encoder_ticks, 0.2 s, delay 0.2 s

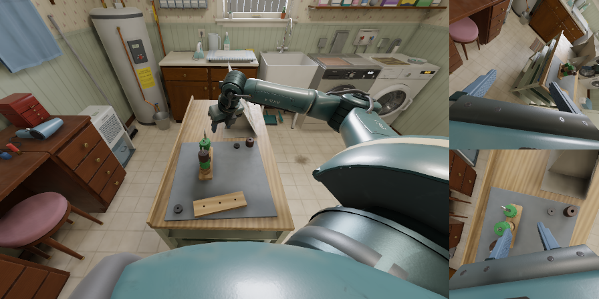R joints 70 59 -69 103 -116 80 46, 535 -306 200, 39 -3 -92, -7 -100 0, 53. L joints -15 55 58 123 -83 93 9, 355 413 347, 65 -41 -64, -23 -91 35, 110. Torso joints 481. Base. Head -32 44. Camera 98 -44 572, 61 -38 -70, -54 -84 0
2844,2719,1267,3222,731,2956,2575,53,1883,2677,2711,3451,1102,3101,2152,110,481,0,0,2048,1679,2551

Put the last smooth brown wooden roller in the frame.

2781,2811,1275,3146,767,2841,2432,56,1883,2677,2711,3451,1102,3101,2152,110,481,0,0,2048,1680,2551
